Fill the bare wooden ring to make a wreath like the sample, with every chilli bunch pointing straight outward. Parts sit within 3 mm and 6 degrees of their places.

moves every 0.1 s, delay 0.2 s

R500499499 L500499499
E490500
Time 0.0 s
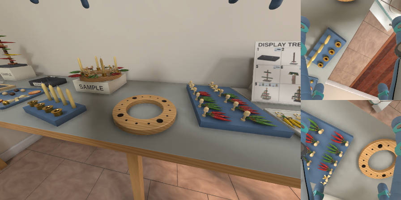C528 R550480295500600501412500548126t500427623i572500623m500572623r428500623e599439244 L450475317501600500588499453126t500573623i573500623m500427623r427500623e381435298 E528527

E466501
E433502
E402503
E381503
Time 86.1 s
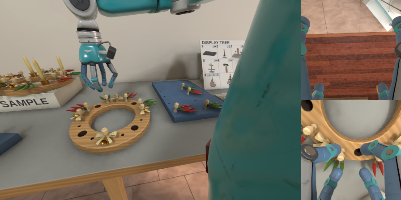C529 R463530335500600500400500499040t500473623i526500623m500527623r473500623e534464353 L400475192500600501561499579126t500573623i573500623m500427623r427500623e408435122 E447529

R548499524500537500500
R548499524500537499500
R547499524500537499500
R547499524500537499500
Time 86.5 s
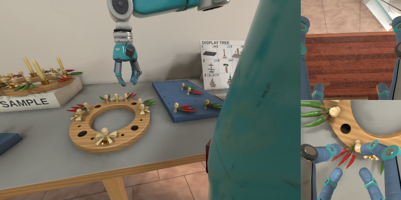C529 R486529347500600500419500558040t500473623i526500623m500527623r473500623e556461353 L400475192500600501561499579126t500573623i573500623m500427623r427500623e408435122 E447529

R548498524500537500500
R547498524501537500500
R547499524501537499500
R547500524500537499500
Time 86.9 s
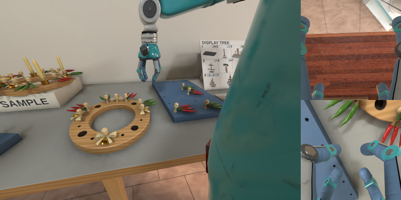C529 R504529356500600500456500590040t500473623i526500623m500527623r473500623e576456348 L400475192500600501561499579126t500573623i573500623m500427623r427500623e408435122 E447529

R547500525500537500500
R547502524500536500500
R545504523500535500500
R540506520500531500500
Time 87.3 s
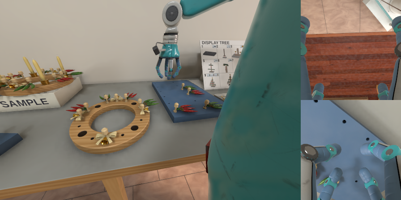C529 R527530368500600500518500598040t500473623i526500623m500527623r473500623e589451339 L400475192500600501561499579126t500573623i573500623m500427623r427500623e408435122 E447529

R532509517500525499500
R523511512500518499500
R514512507501510500500
R506509503501504500500
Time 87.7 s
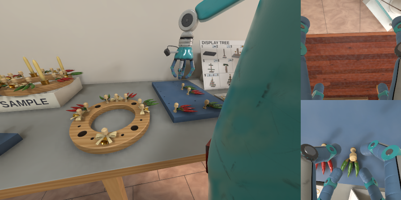C529 R541533375500600499552500586040t500473623i526500623m500527623r473500623e593449336 L400475192500600501561499579126t500573623i573500623m500427623r427500623e408435122 E447529

R502504500
R501500499500500500500
hold
hold
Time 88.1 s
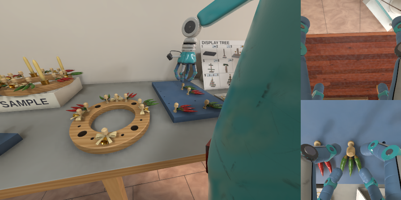C529 R543537376500600500557500582040t500473623i526500623m500527623r473500623e593449336 L400475192500600501561499579126t500573623i573500623m500427623r427500623e408435122 E447529

R500504500t500505500i495500500m500495500r505500500
R500509500
R500512500t500505500i495500500m500495500r505500500
R500512500t500505500i494500500m500495500r505500500
